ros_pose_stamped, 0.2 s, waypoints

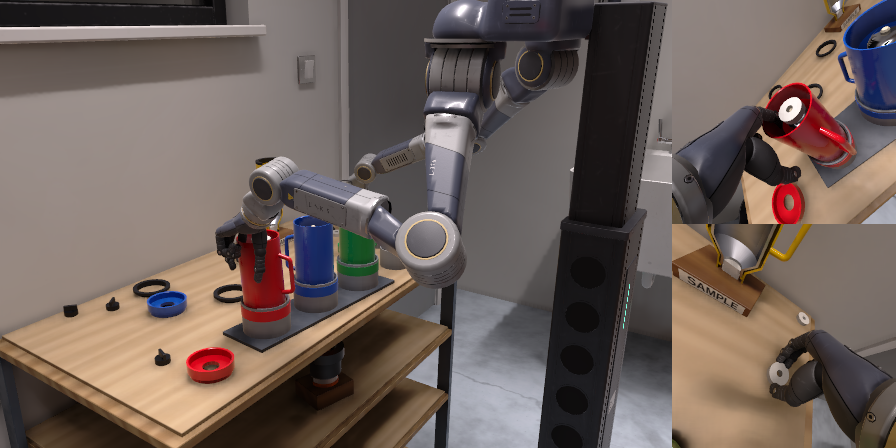R 686 -265 24, 0 0 -100, 99 -13 0, 31, tips 16 21 125, 24 67 125, 7 67 125, -10 43 56, -22 42 51. L 439 365 168, 6 1 -100, -97 24 -6, 58, tips 15 -10 125, 28 -81 126, 6 -86 126, -10 -41 66, -22 -39 60. Base. Camera -345 1141 615, 56 -77 -31, -81 -59 -1
right_pose: {position: {x: 0.6862, y: -0.2653, z: 0.0241}, orientation: {x: 0.750, y: 0.661, z: 0.003, w: 0.000}}
right_gripper: {position: 0.0312}
right_thumb: {thumb_x: 0.0156, thumb_y: 0.0208, thumb_z: 0.1247}
right_index: {index_x: 0.0240, index_y: 0.0674, index_z: 0.1255}
right_middle: {middle_x: 0.0066, middle_y: 0.0666, middle_z: 0.1252}
right_ring: {ring_x: -0.0100, ring_y: 0.0432, ring_z: 0.0558}
right_little: {little_x: -0.0217, little_y: 0.0416, little_z: 0.0512}
left_pose: {position: {x: 0.4394, y: 0.3650, z: 0.1682}, orientation: {x: -0.617, y: 0.786, z: -0.014, w: 0.027}}
left_gripper: {position: 0.0581}
left_thumb: {thumb_x: 0.0153, thumb_y: -0.0102, thumb_z: 0.1247}
left_index: {index_x: 0.0278, index_y: -0.0808, index_z: 0.1264}
left_middle: {middle_x: 0.0062, middle_y: -0.0858, middle_z: 0.1256}
left_ring: {ring_x: -0.0101, ring_y: -0.0406, ring_z: 0.0660}
left_little: {little_x: -0.0215, little_y: -0.0390, little_z: 0.0596}
base: {forward: 0.0000, left: 0.0000, turn_left: 0.000}

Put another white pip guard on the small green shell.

right_pose: {position: {x: 0.6870, y: -0.2649, z: 0.0232}, orientation: {x: 0.750, y: 0.661, z: 0.003, w: 0.000}}
right_gripper: {position: 0.0166}
right_thumb: {thumb_x: 0.0161, thumb_y: 0.0363, thumb_z: 0.1218}
right_index: {index_x: 0.0228, index_y: 0.0589, index_z: 0.1234}
right_middle: {middle_x: 0.0063, middle_y: 0.0603, middle_z: 0.1231}
right_ring: {ring_x: -0.0101, ring_y: 0.0435, ring_z: 0.0556}
right_little: {little_x: -0.0211, little_y: 0.0407, little_z: 0.0520}
left_pose: {position: {x: 0.4434, y: 0.3695, z: 0.1680}, orientation: {x: -0.629, y: 0.777, z: -0.009, w: 0.029}}
left_gripper: {position: 0.0584}
left_thumb: {thumb_x: 0.0153, thumb_y: -0.0082, thumb_z: 0.1248}
left_index: {index_x: 0.0234, index_y: -0.0812, index_z: 0.1255}
left_middle: {middle_x: 0.0062, middle_y: -0.0846, middle_z: 0.1256}
left_ring: {ring_x: -0.0101, ring_y: -0.0403, ring_z: 0.0658}
left_little: {little_x: -0.0213, little_y: -0.0390, little_z: 0.0596}
base: {forward: -0.0001, left: 0.0000, turn_left: 0.000}
